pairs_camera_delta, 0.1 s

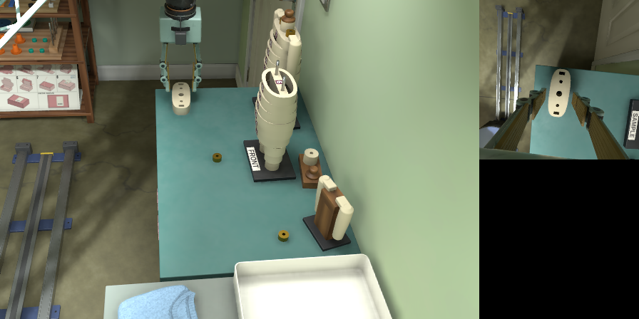R -185 -242 1667, -7 75 66, 99 -1 11, 70. Base. Camera 1010, 7 -75 -66

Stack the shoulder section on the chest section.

position x=+0 y=+3 z=+3 | base forward=+0 left=+0 turn_left=+0.0
